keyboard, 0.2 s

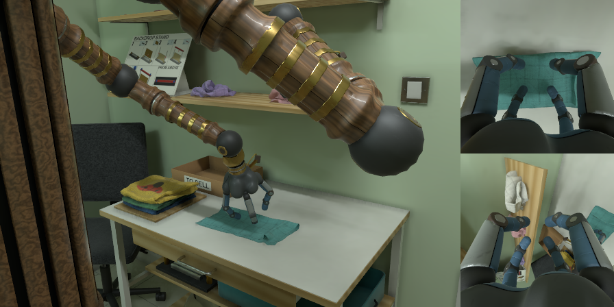R 221 139 1142, 34 61 71, -83 56 -8, 49, tips 0 -34 179, 35 0 179, 0 34 179, -35 0 179. L 49 566 1244, 22 93 30, 96 -26 9, 74, tips 0 47 179, 47 0 179, 0 -46 179, -47 0 179. Base. Camera 617, -1 28 96, 100 4 0

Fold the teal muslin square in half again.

L> d1 f11 x1
